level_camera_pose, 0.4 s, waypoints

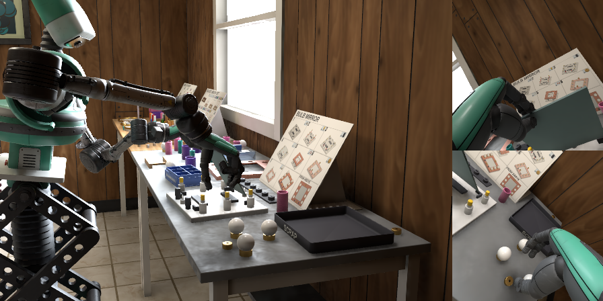R -16 307 1173, 0 100 0, 90 0 44, 43, tips 15 18 124, 24 76 126, 6 76 125, -10 40 66, -21 39 60. L -54 274 1518, 72 67 17, -59 73 -34, 0, tips 15 -35 123, 23 -47 125, 6 -48 125, -10 -43 56, -22 -41 51. Base. Camera 1222, 0 19 98, 100 1 0
R496577543500600500590500544043t500500500i500500500m500500500r500500500l500500500 L486568629572567517441573466000t500500500i500500500m500500500r500500500l500500500 B500500500

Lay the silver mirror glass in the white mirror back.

Rr500500499 L487572631574566514441573465000t507463482i492523486m497522483l501501500
